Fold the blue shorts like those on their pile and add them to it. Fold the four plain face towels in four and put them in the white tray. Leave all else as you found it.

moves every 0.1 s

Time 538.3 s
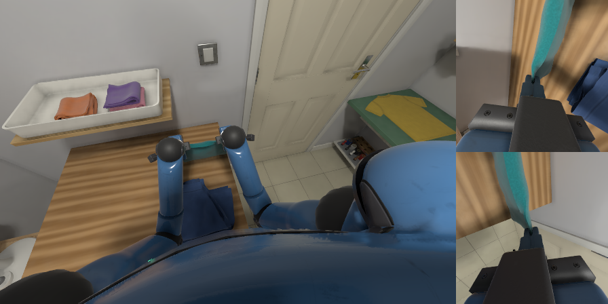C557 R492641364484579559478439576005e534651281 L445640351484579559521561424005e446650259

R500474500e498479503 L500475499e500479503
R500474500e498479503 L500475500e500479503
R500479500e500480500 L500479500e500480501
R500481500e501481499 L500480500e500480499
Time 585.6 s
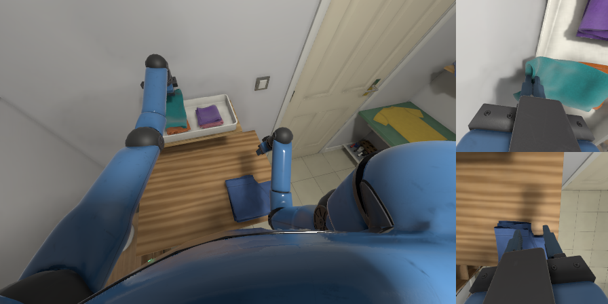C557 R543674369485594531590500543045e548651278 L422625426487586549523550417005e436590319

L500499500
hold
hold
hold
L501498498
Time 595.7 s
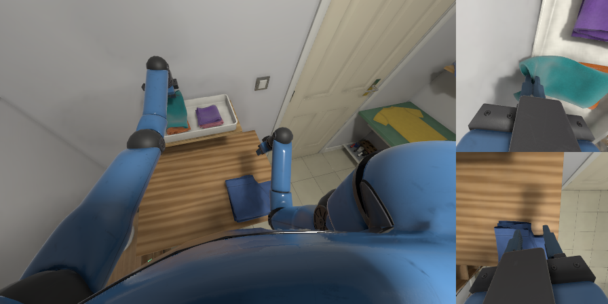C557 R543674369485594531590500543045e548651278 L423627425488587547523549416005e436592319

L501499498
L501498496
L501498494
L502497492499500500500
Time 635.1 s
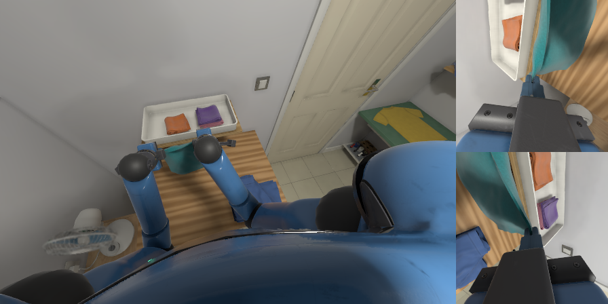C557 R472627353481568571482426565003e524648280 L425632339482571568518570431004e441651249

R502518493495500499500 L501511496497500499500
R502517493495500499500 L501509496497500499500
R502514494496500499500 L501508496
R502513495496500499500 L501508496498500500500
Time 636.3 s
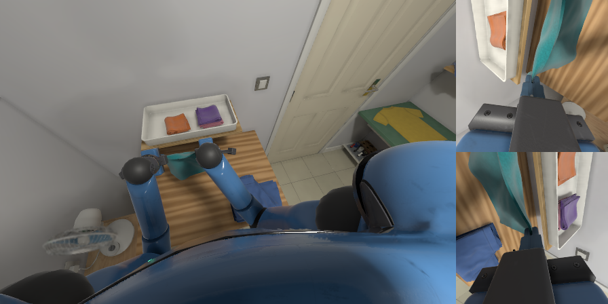C557 R473638349483575563480434573003e528650276 L426639336483575563520566427004e442652244

R500500500
R500503499e500504500 L500503500e500504500
R500510499e500510500 L500509500e500510500
R500516500e500517500 L500516499e500517500
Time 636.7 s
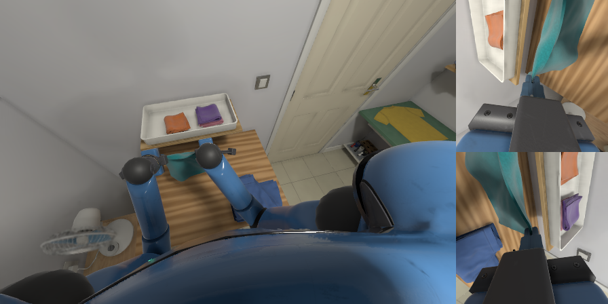C557 R473639349483575563480434573003e529649276 L426639336483575563520566427004e442651244

R500522500e502521499 L500522500e500521497
R500526500e503522497 L500526500e500521495
R500523500e502521499 L500523500e500520497
R500520500e501520500 L501521500e500520499
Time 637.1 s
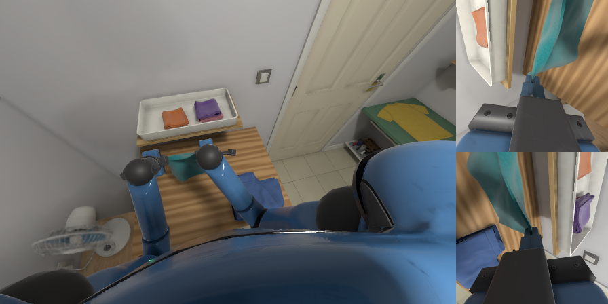C557 R473640349483575563480434573003e530649275 L426640336483575563520566427004e442651243

R500519500e500520500 L501519500e500520500
R500519500e500520500 L500519499e500520500
R500518500e499520501 L500518499e500520501
R500519500e500520500 L500520500e500520501
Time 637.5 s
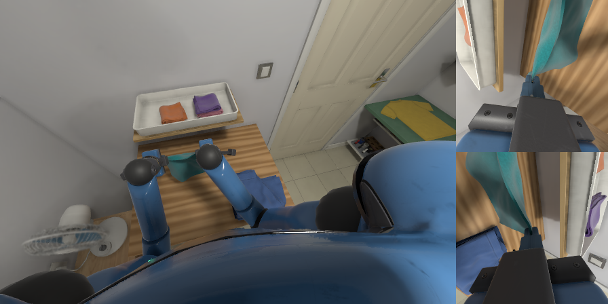C557 R473640349483575563480434573003e530649276 L426640336483575563520566427004e442651243

R500520500e500520500 L500519500e500520501
R500519500e500520500 L500518500e500520501
R500515499e498519502 L500515500e500519504
R500508499e496514503 L500509500e499515506
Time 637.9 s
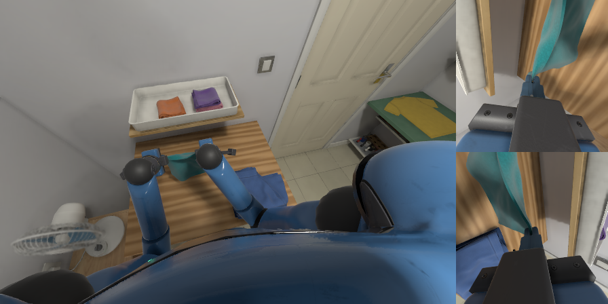C557 R473639349483575563480434573003e529649276 L426639336483575563520566427004e442651243

R500502500
hold
hold
hold
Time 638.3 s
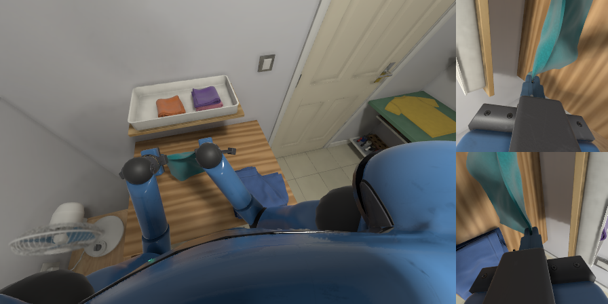C557 R473638349483575563480434573003e528650276 L426639336483575563520566427004e442652244

hold
hold
hold
hold
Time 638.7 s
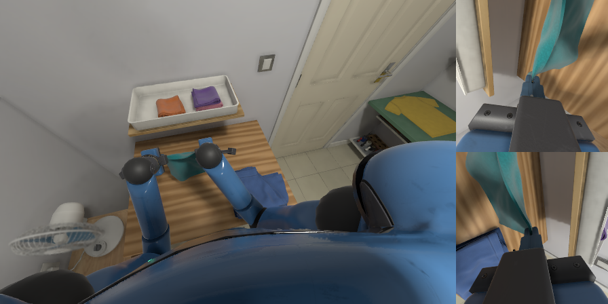C557 R473638349483575563480434573003e528650276 L426639336483575563520566427004e442652244

hold
hold
hold
hold
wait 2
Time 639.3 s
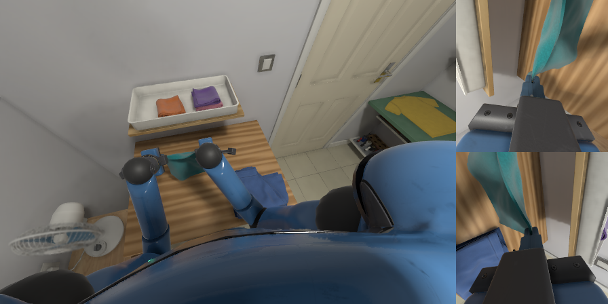C557 R473638349483575563480434573003e528650276 L426639336483575563520566427004e442652244

hold
hold
hold
hold
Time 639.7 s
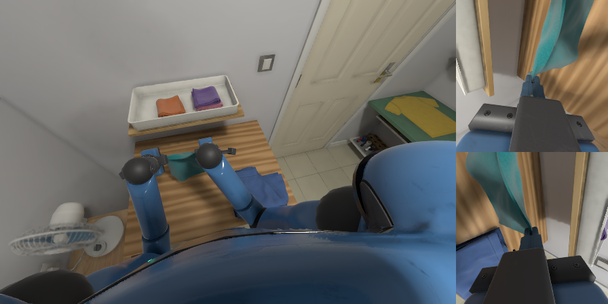C557 R473638349483575563480434573003e528650276 L426639336483575563520566427004e442652244

R498503496499500500500 L497502496499500499500
R496506492497500499500 L494505491497500499500
R493509487495500498500 L491509487495500499500
R491512484494500498500 L489512484494500499500
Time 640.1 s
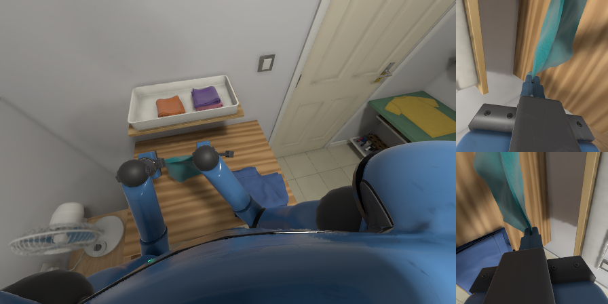C557 R471642345484579559479438576003e528650276 L423642332484579559521561424004e441652243

R491515484494500499500 L490515483494500498500
R493516484493500499500 L491515483494499498500
R495517484493500498500 L493516484494499499500
R497517485494499498500 L494517485494500499500
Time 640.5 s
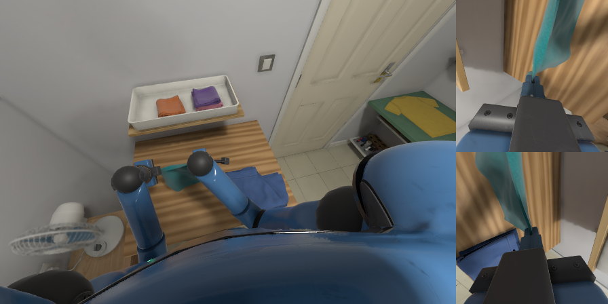C557 R468649338486585552478447582003e528650274 L419649325486584552522554419004e442652237

R498518486495499499500 L495518485494500499500
R498518487495500499500 L496519486495500499500
R499515490496500499500 L497516489496500499500
R500511493497500499500 L499511492497500499500
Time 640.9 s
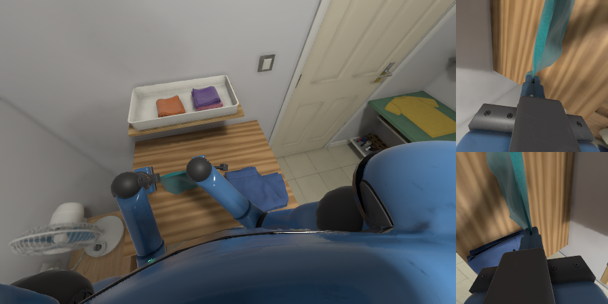C557 R467656333487588546477452585003e530651272 L418656320488588546523548415004e443653232

L500505496
R500501499
L499500500
hold
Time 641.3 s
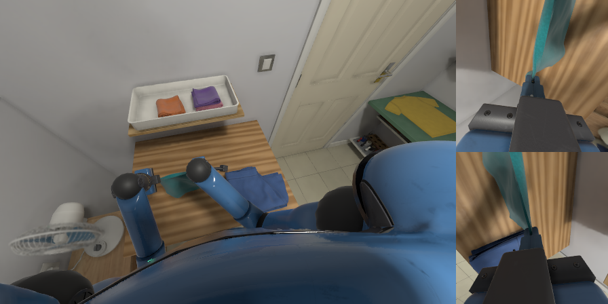C557 R467657332488588545476453585003e531651272 L418657319488588546523547415004e444653231

R501500500
hold
hold
hold
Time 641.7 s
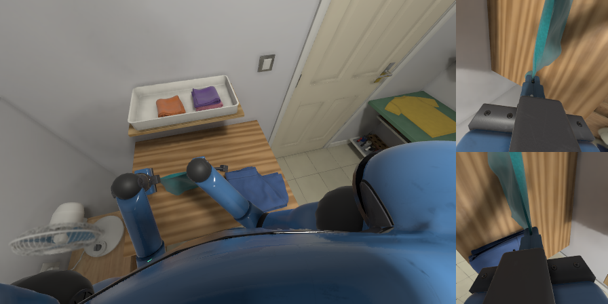C557 R467657332488588545476453585003e531651272 L418657319488588546523547415004e444653231

hold
hold
hold
hold
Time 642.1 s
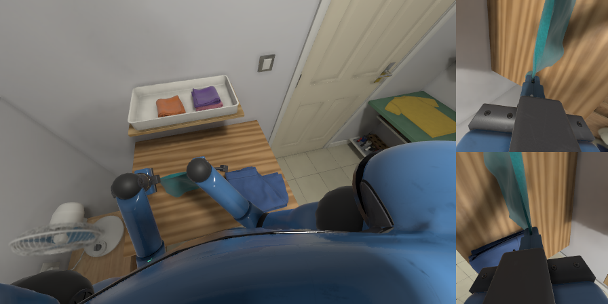C557 R467657332488588545476453585003e531651272 L418657319488588546523547415004e444653231

hold
hold
hold
hold
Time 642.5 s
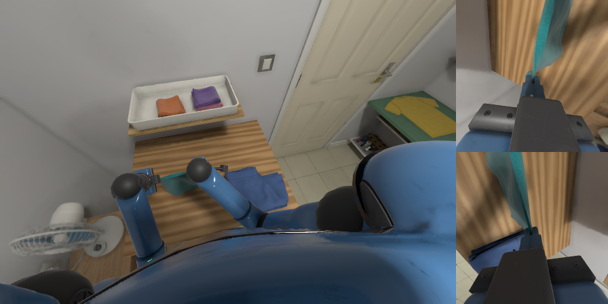C557 R467657332488588545476453585003e531651272 L418657319488588546523547415004e444653231

hold
hold
hold
hold
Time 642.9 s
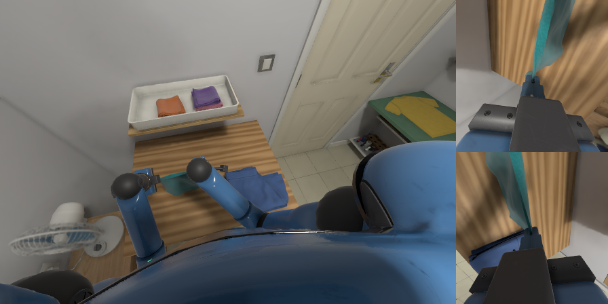C557 R467657332488588545476453585003e531651272 L418657319488588546523547415004e444653231

hold
hold
hold
hold
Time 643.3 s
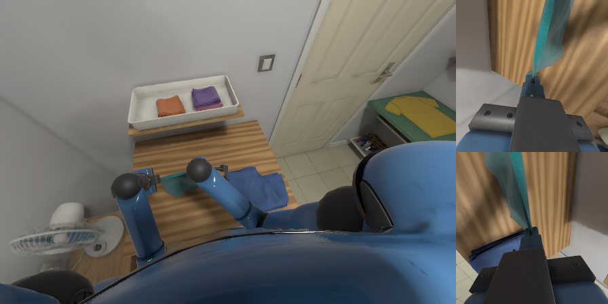C557 R467657332488588545476453585003e531651272 L418657319488588546523547415004e444653231

hold
hold
hold
hold
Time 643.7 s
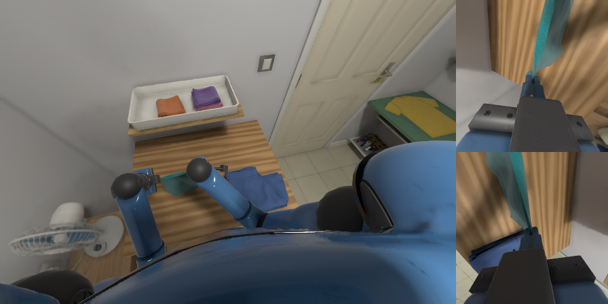C557 R467657332488588545476453585003e531651272 L418657319488588546523547415004e444653231

hold
hold
hold
R500500500 L500500500
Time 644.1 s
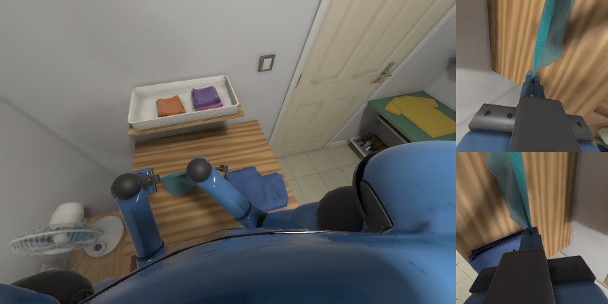C557 R467657332488588545476453585003e531651272 L418657319488588546523547415004e444653231

R500502502 L500502501499500500500
R499504504499500500500 L499505503
R498507506498500500500 L498507506498500500500
R498510508498500500500 L498509508498500500500
